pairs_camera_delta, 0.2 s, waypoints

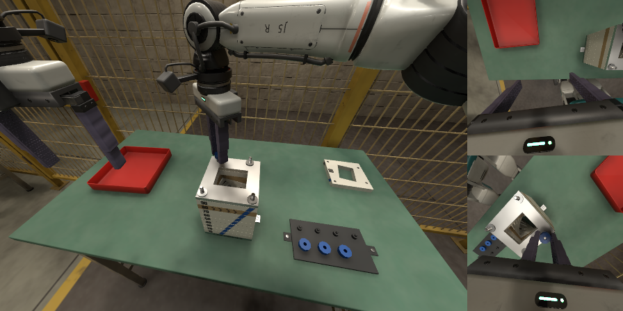R -37 -4 411, 0 76 65, -51 -56 65, 29. L -294 9 305, 0 76 65, 100 2 -3, 128. Base. Head 1 41. Camera 473, 0 -76 -65

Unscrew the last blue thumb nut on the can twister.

R: position x=+0 y=-1 z=+1 rotation rx=+0.0 ry=-21.9 rz=-19.0 grip=-14 | L: position x=+0 y=+0 z=+0 | base forward=+0 left=+0 turn_left=+0.0
